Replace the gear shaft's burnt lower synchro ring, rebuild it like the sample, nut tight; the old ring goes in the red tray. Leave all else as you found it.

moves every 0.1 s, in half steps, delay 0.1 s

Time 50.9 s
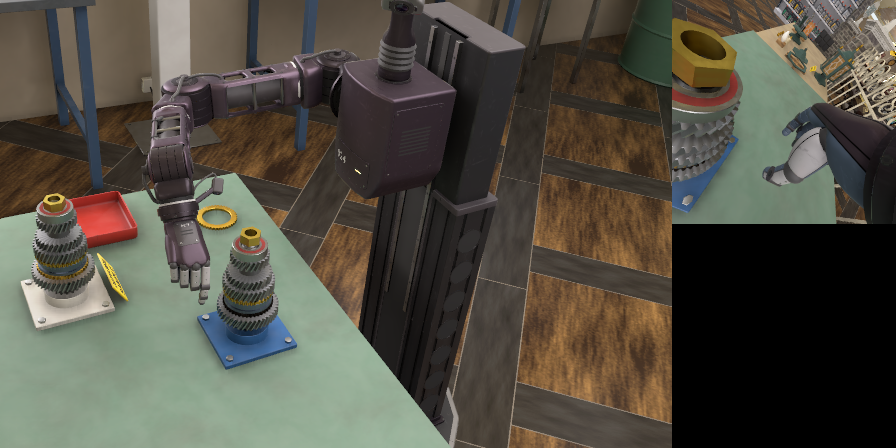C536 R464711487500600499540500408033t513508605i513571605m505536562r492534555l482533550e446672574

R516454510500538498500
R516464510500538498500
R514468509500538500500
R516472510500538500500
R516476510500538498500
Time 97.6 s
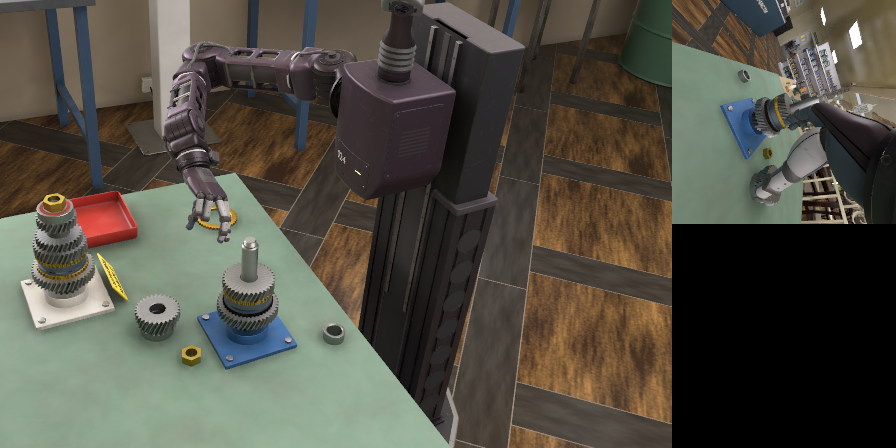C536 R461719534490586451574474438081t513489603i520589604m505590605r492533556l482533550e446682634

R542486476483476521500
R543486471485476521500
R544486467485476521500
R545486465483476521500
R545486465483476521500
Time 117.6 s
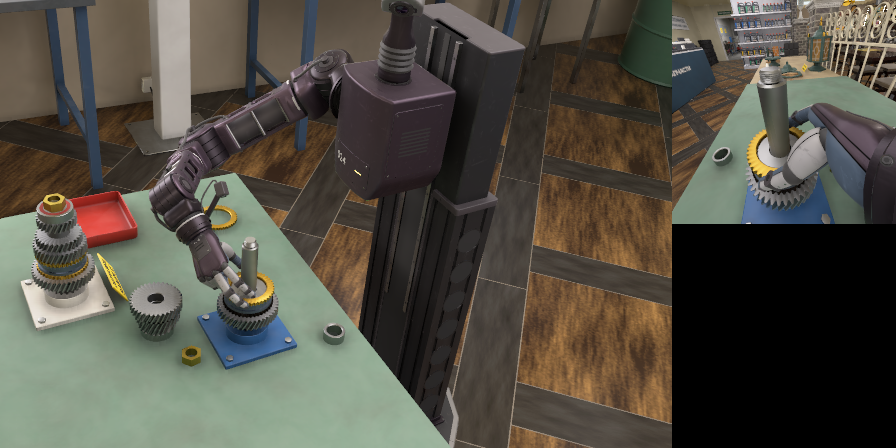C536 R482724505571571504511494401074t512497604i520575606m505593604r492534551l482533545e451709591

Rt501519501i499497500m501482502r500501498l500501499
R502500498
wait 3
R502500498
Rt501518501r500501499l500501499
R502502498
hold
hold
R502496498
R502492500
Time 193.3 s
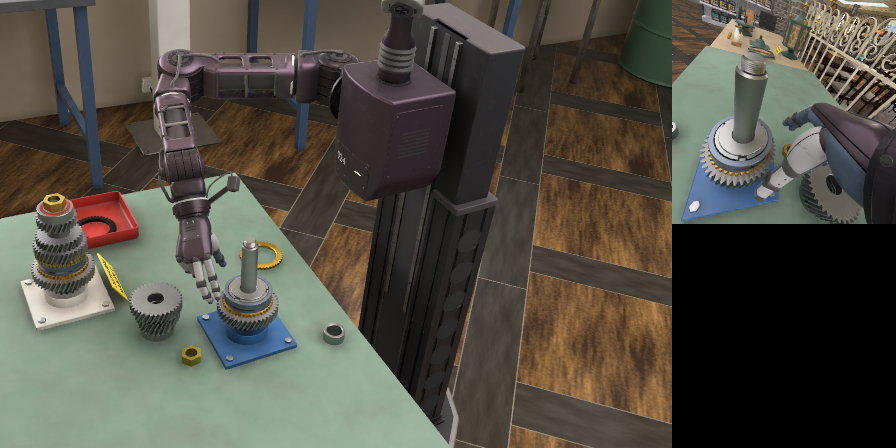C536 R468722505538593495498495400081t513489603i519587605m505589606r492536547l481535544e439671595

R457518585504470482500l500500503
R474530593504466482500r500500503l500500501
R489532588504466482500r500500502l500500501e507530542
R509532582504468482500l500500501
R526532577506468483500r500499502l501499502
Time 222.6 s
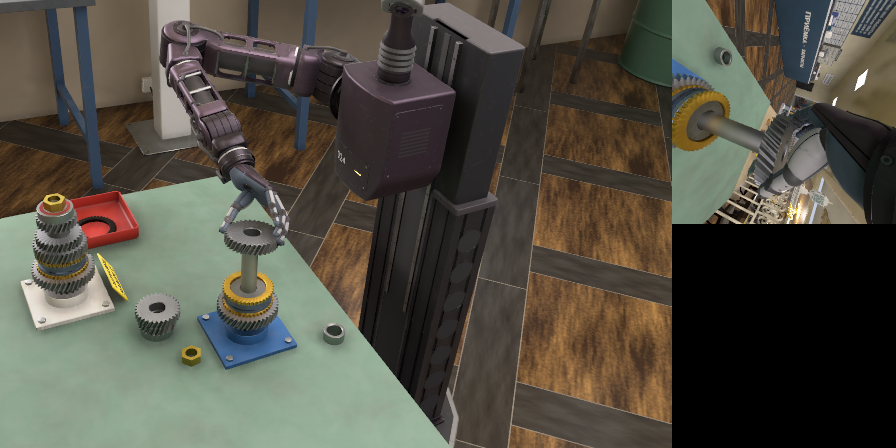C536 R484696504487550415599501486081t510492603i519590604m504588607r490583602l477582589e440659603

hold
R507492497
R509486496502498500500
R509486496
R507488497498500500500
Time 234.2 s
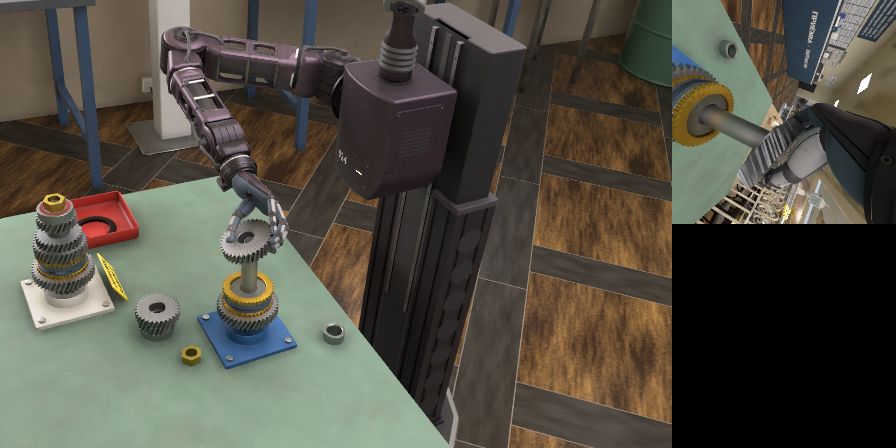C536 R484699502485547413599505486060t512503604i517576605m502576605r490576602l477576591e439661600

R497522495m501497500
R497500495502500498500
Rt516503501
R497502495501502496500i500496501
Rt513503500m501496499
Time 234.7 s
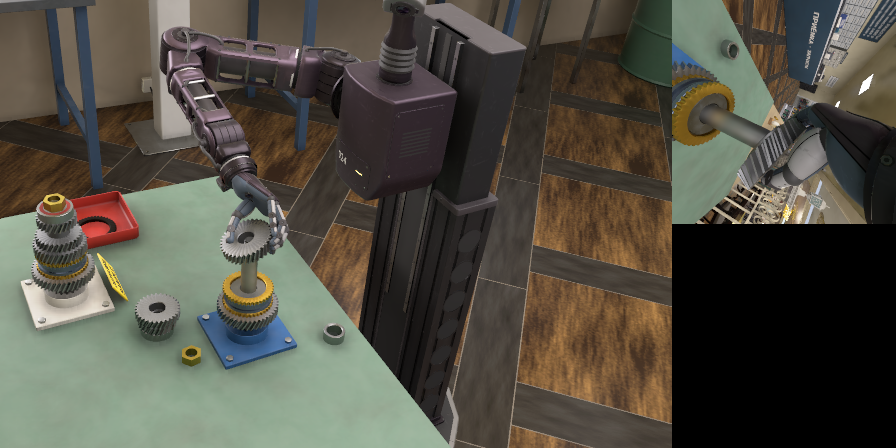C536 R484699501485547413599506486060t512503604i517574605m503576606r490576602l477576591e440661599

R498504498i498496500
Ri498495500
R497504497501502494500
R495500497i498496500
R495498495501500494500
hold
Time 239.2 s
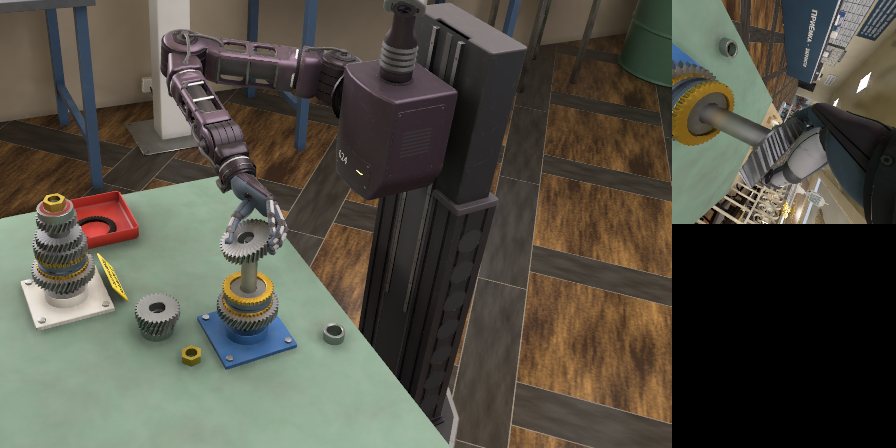C536 R484699501485547413599504485061t512503605i518576605m504576605r490576602l477576591e439663600

R495524497502500500500t511504500
R497502497500500500500
R495500497i500495500
Rt512504500i500496500
Ri499496500
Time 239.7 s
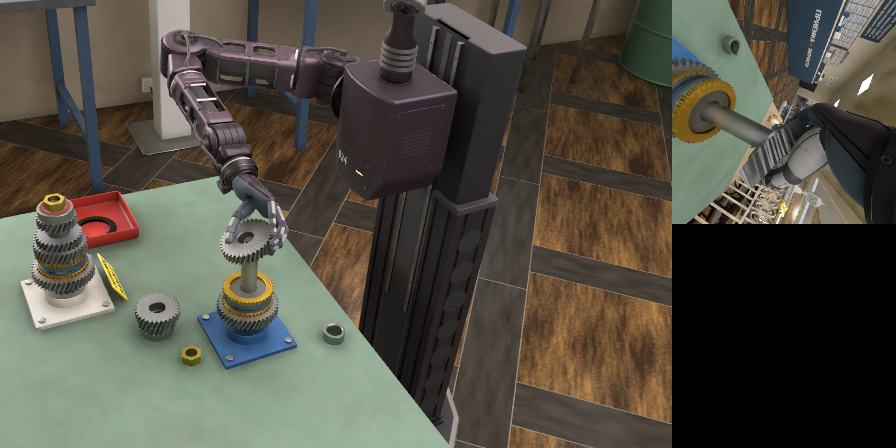C536 R484699501484544412599506485060t512503604i517574606m504576605r490576602l477576591e439663600

Rm501492499
Ri498497500
Rt500498500i500504500m499502500r500503500l500504499
Rt500484498i500515499m499515499r500511500l500509496
Rt501473492i499531489m499529491r500523494l500519489
Rt501466480i499535478m500531484r500528487l498523482
Rt499479484i499526478m500517488
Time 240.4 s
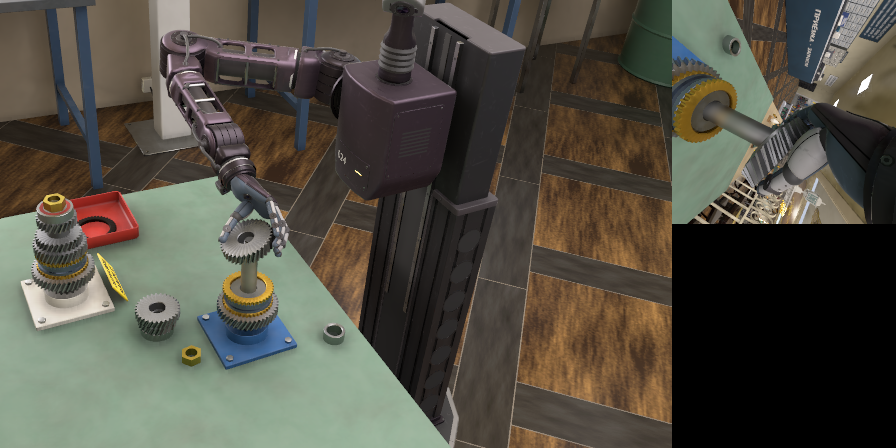C536 R484699501484544412599506485081t512488602i518595602m503592604r490588601l477586587e439663600

Rt500489491i500515485m501507493
Rt500492494i501502497r500506496
Rt501498497i501496502m500501499l499503496
R502500498t500499499i501496502
hold
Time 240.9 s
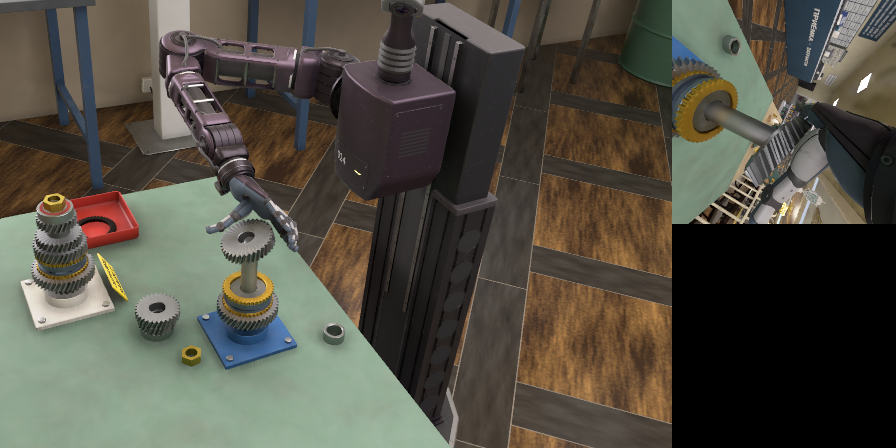C536 R483700501484545412599505485081t513469589i518615588m504611591r490611588l475601574e439663600

R500500498502500500500i500497501l499503496
R500500500505500497500
R500498502510500492500e503490497
R499496504515500487500l499503496
R501496504520500484500
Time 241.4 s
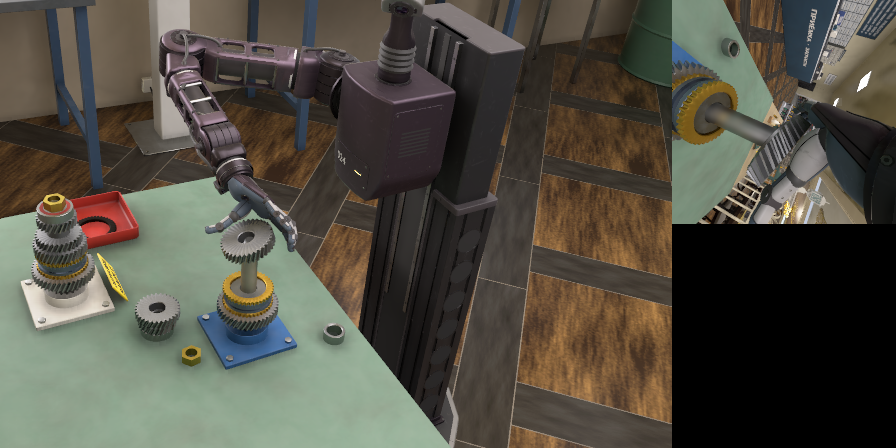C536 R483700501486549414599503485081t513468589i518610589m503611591r490611588l475603573e439662600

R499498506523500480500
R499496506525498479500
R499496504525498479500
R499498504525500479500
R499500504522500482500
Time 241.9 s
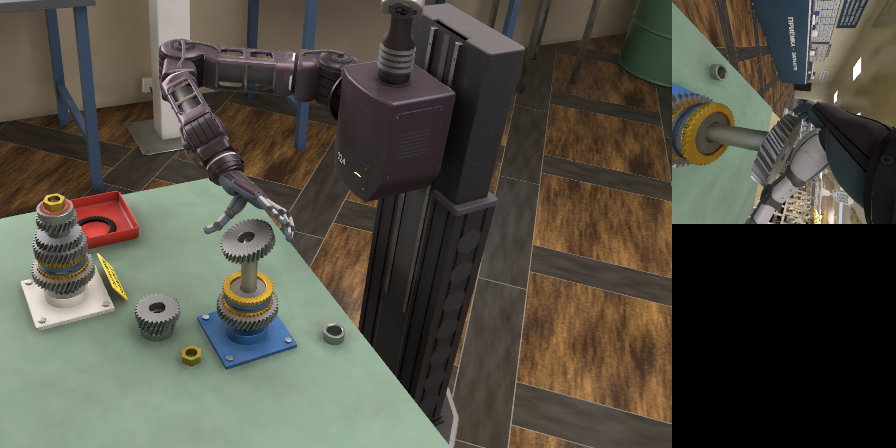C536 R482699503497567426598488485081t513468589i518610590m503611591r490611588l475604571e439667599

R500502502517498487500
R503504497510500492500e500500492
R503508495505500495500
R503508497
hold
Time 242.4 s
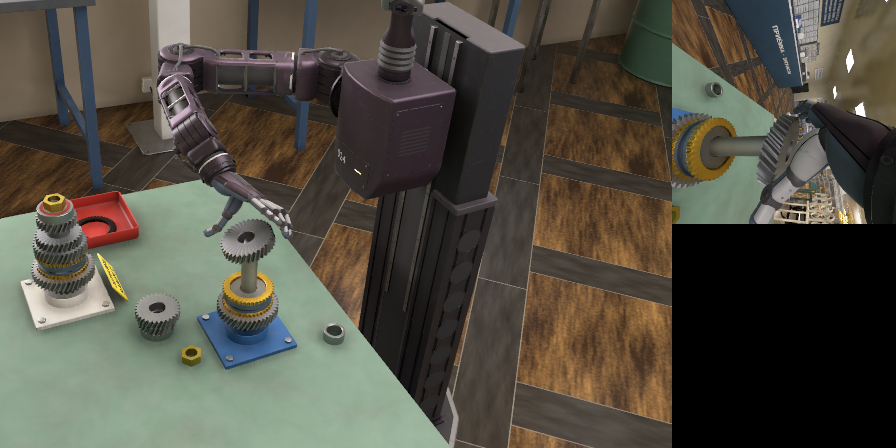C536 R482701504505577436596479483081t513468589i518610590m503611591r490611588l474604571e439669597

hold
R502498500497502497500t500503503i500495504m500495504r500494504l501497504
R500496500493502492500t500505504
R500496500494502490500t500504504m500496504r500495504
R500496498495502493500t500503502i500498502m500498502
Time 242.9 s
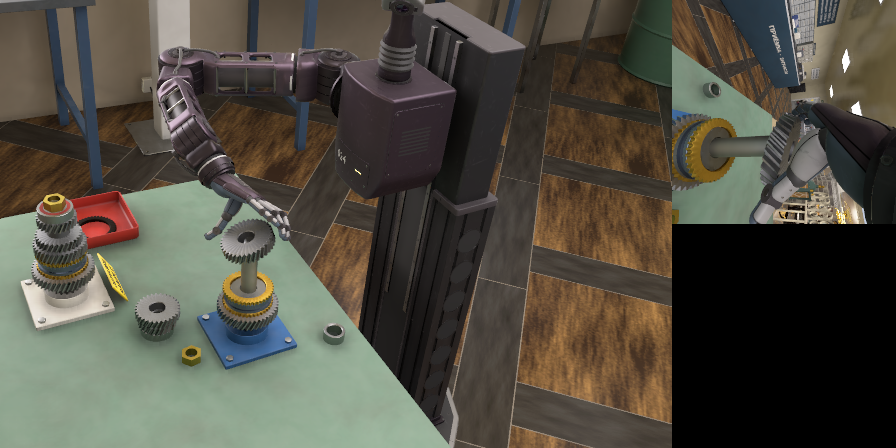C536 R482701504507575434596476483081t513471591i518606593m503607594r490607591l475602574e439671598

R502498498497500495500t500501501i500501500m500501500
Rt500505503i500497502m500497501
Rt500500501i500499501m500499501
Rt500504502i500496502m500497501r500494504l501495505
Rt500516507i500490504m500494502
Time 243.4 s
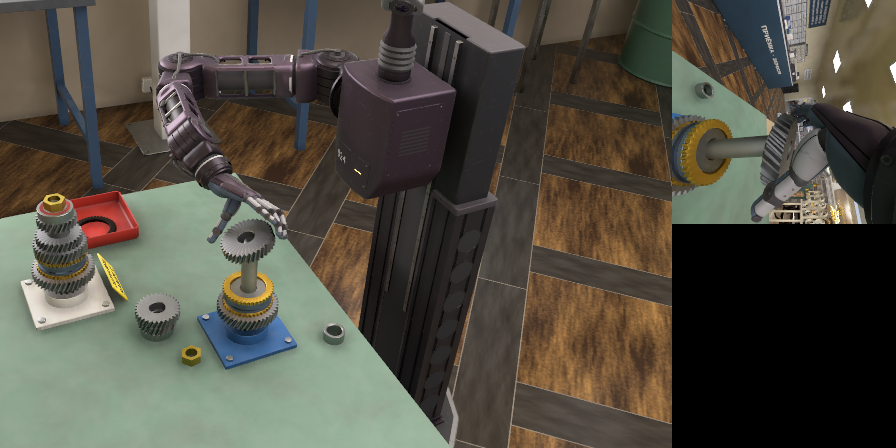C536 R482700504510573433595472483081t513476595i518604595m503604596r490605593l475601575e439674599

Rt500503503i500490507m500490507r500491506l501491507
Rt500505504i500493506m500490507r500489506l500489508
Rt500495498i500493505m500491506r500489505l500490507
Rt500491494i500500499m500489503r500489503l500491506
R500500498t500491494i500501499m500489502r500489501l500493504
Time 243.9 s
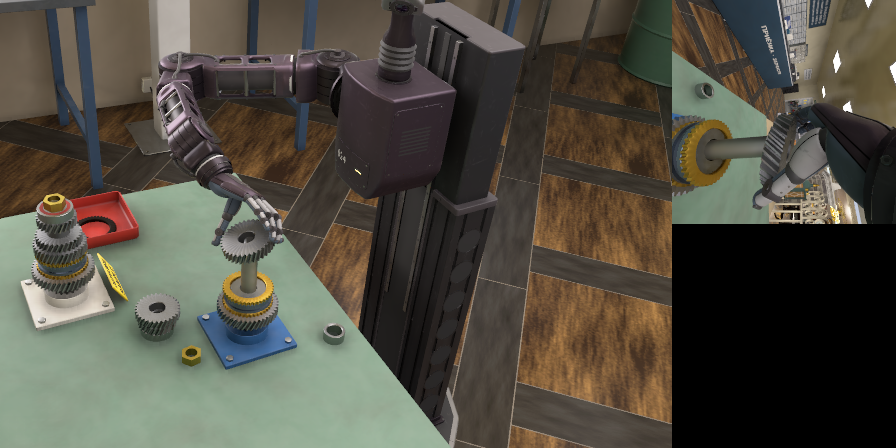C536 R482700504510573433595472484081t513483600i518595601m503592603r490591601l476588585e439674599

Rt500506502i500493502m500499500r500499500l501500500
Rt501526509i499484506m500495501l500503499
Rt502541509i499476506m500490501
Rt502541503i499475504m500488501
Ri499474504m500487501
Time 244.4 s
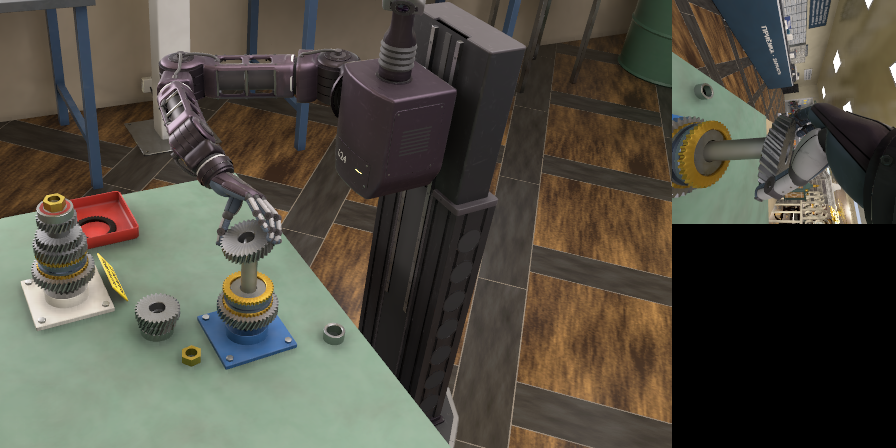C536 R483700504510573433595472484081t513490602i518590603m503589605r490586602l477584588e439674599

Rt502537501
Rt501537500i499475504
Ri499474504
hold
Rt500535500m501485501l500501500
R501504496498500500500
R501502496495500503500
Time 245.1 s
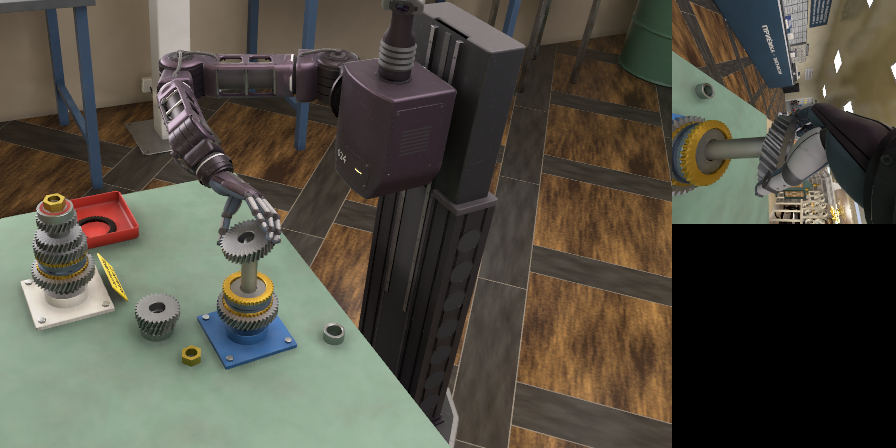C536 R482700504509573433595473483081t514492604i519590603m503590605r490586602l477585588e439673599

R503500497494500507500
R503500497492500510500e499490504
R505500497489500512500
R504500499486500515500t497534500i498471504m501485501
R505500497486500517500
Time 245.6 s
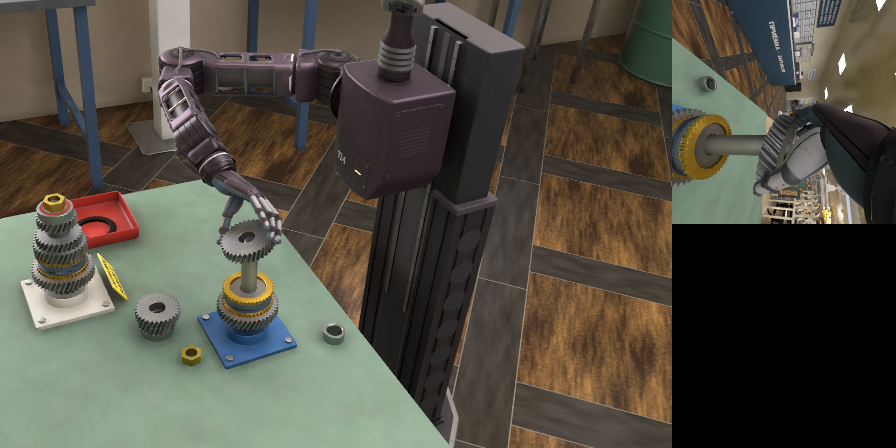C536 R482699504504570428596478485081t516492604i518590603m503590605r490586602l476585587e439671600

R505500497486502519500
R502500498484502519500t494535500i499472504
R503498497484500519500e501474504
R503498497484500519500
R501496496486502519500
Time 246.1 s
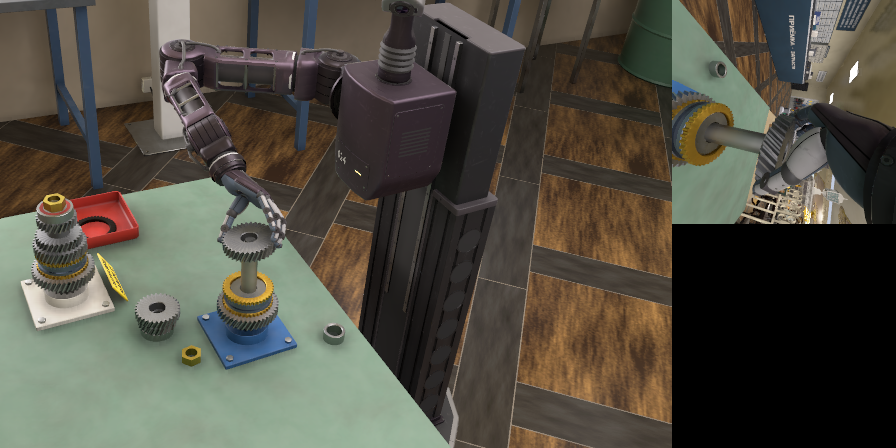C536 R483700504494559420599492486081t516491603i519589604m504589605r490586602l476585587e439667602

R501494496488502516500t493534500
R501494496492500508500
R501494496495500503500
Rt491533500i498471504m500485501
hold
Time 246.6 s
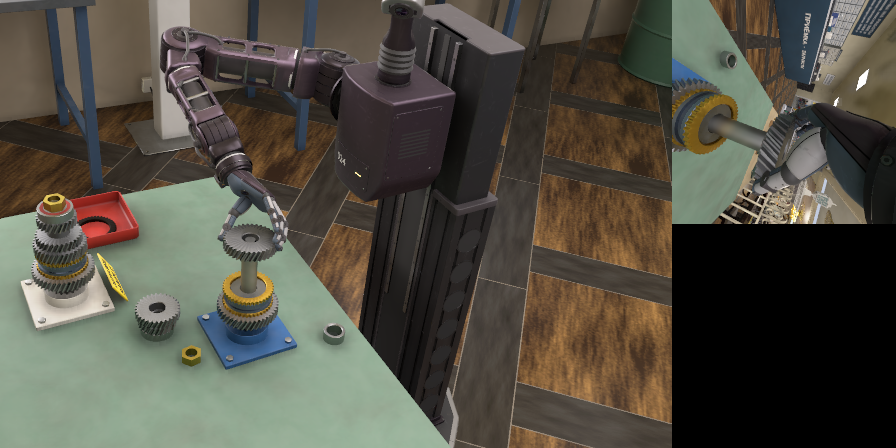C536 R483700505488552416599501486081t517492604i519590603m505589605r490586602l476585587e439662602

hold
R499494494
R501498496
R501502496
R499502496
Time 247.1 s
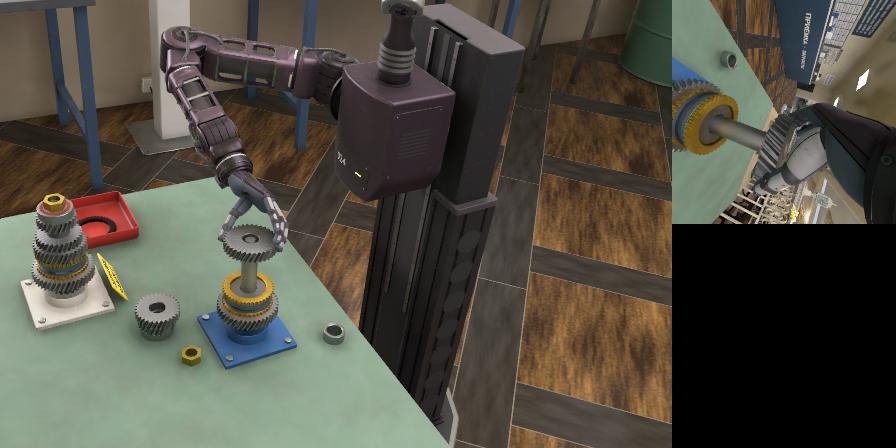C536 R483700505488552416599501486081t515492603i520589604m506589605r490586602l476585587e439662602

R497504495
R499504496
R499504496
R499506496
R498506498
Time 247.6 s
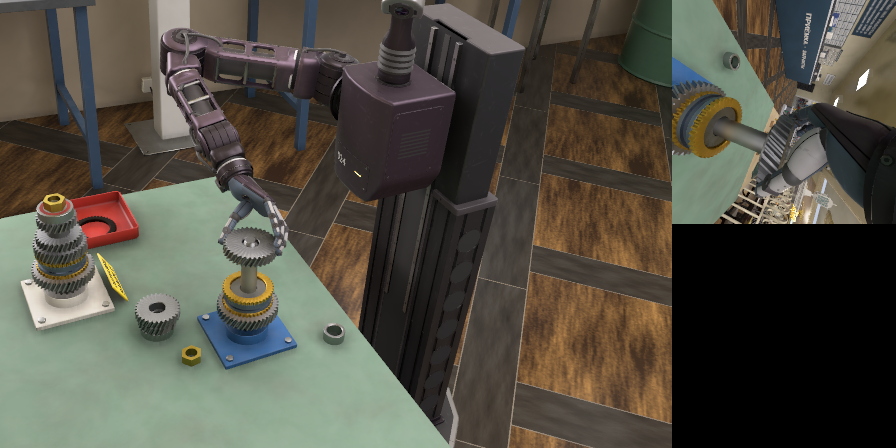C536 R484702505488552416599501486081t513491603i520588604m506589606r490586602l476585587e439663602

R498506498
R498504498t497533500
hold
hold
Rt497532500i497471503m499484500
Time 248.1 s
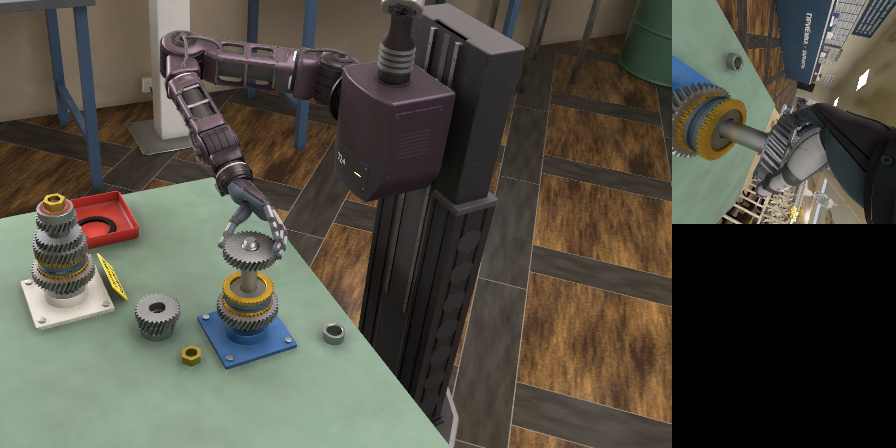C536 R483705505488552416599501486081t513492604i520589604m505590606r490586602l476585587e439664602

hold
R502502498
R502516498
R502532498500500500500
R502540498t496530501i498470504
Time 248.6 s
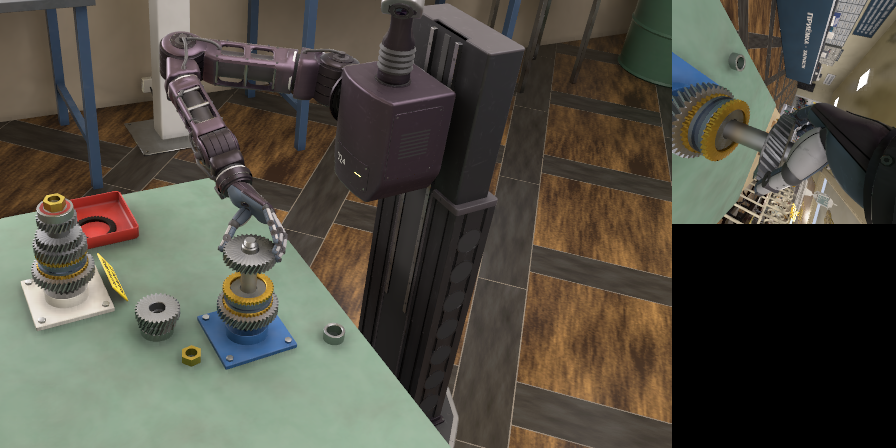C536 R483706505488552415599501486081t514492604i520590604m505590605r490586602l476585587e439665602

R502540498502500500500
R502538500
R504538501
R502528500
R502518500500500500500
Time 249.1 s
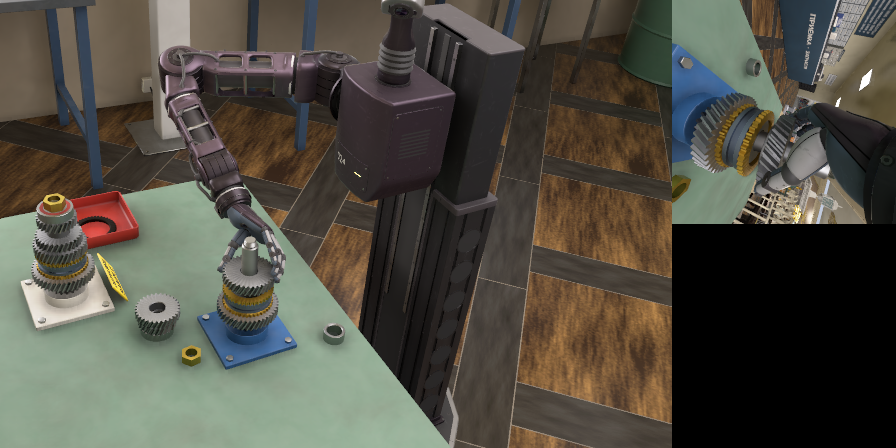C536 R483719505488553416599501486081t515492604i520589604m505590605r490586602l476585587e439672600

R502512500e500502498
R502508500e501498496
Ri498469504e500500500
R502504500502500500500
hold
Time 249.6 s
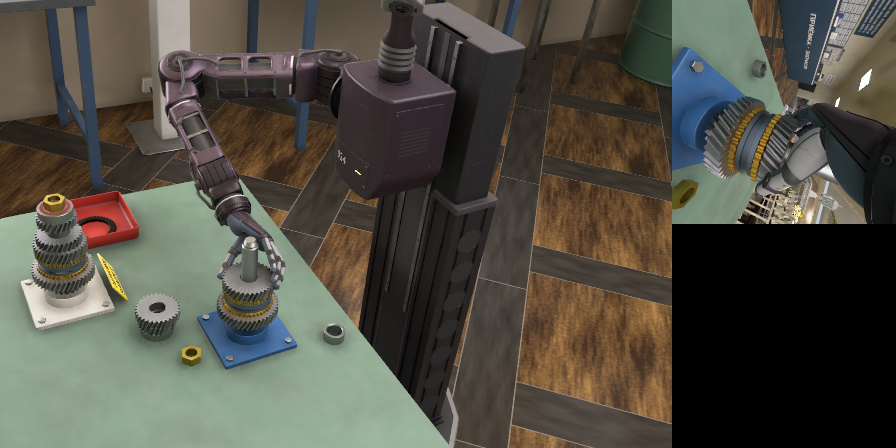C536 R483722505488553416599500486081t513492603i518589604m504589605r490586602l476585587e439674600

hold
R502506498t499514503i500486504m500492501
Rt500501500i500500501m500501500
R500506498t500499500i500503499m500503499r500502500l500502498
Rt501498500i500498500m500504498r500505500l500503498
Rt501493498i500508494m500510494r500512495l500508495
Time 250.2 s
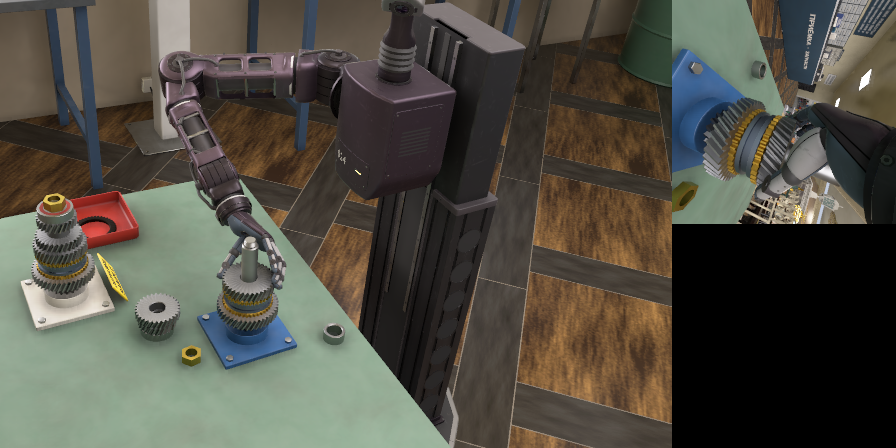C536 R484722505488553416599500486081t512488602i518593603m503590605r490587602l477585587e439674600

Rt502484490i500518485m500516489r500518489l498517486
Rt503480482i500518484r500519487l498515486
Rt499485487i500509492m500507494l498510490
Rt498493493i500502499m500505495l499504495
hold
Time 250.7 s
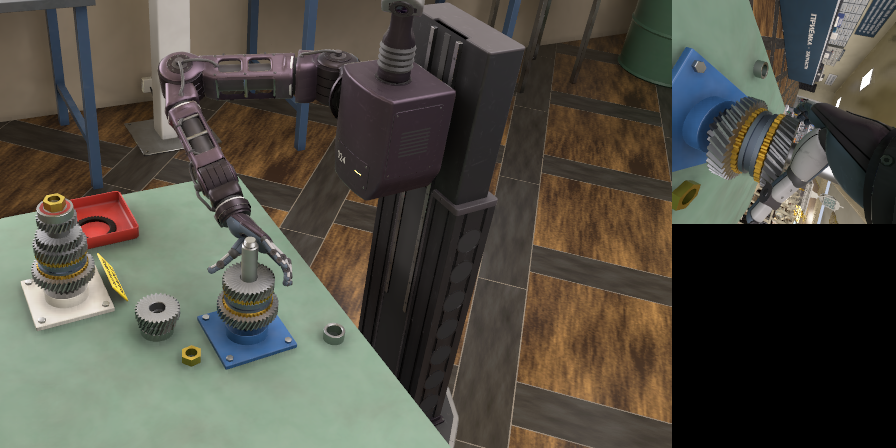C536 R483722505488553416599501486081t515469590i518611588m503607594r490610589l475603573e439674600

R506494511t499500500m500503498e499500514
R508486530l500502498e499500534
R511476554e500496555
R515466573
R509468570503504495500
